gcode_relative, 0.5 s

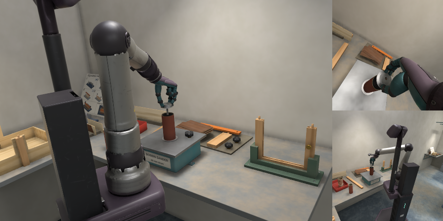R 367 275 1073, 4 3 -100, 98 20 4, 34, tips 14 21 124, 24 70 125, 6 70 125, -10 43 56, -22 42 51. Base. Camera -180 -762 1427, 44 84 -32, 87 -49 -9

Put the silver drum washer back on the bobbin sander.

G91 G1 X-0.1 Y-0.3 Z-8.1 A0.0 B0.0 C0.0 S18.5
